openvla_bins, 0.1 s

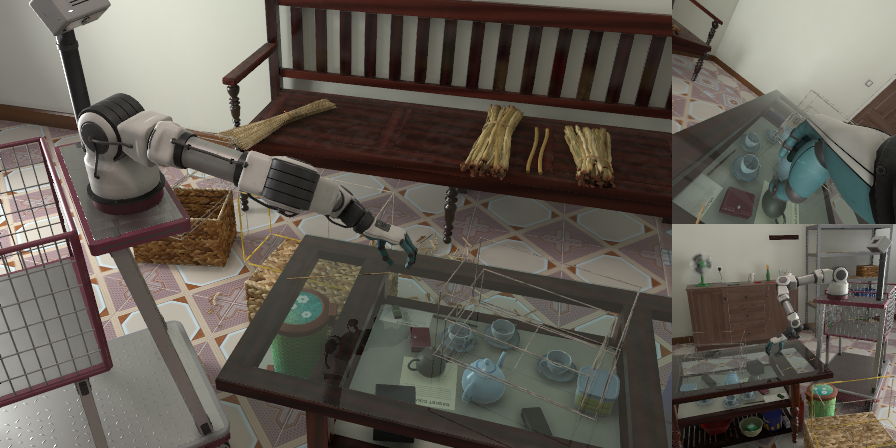R 169 98 1774, 27 85 45, 93 -11 -36, 36, tips 15 23 123, 21 72 125, 4 75 125, -12 74 121. Camera 1155, -1 -83 -55

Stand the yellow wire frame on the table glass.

117 120 141 129 115 123 96 127 124 129 128 129 128 128 128 128 128 128 128
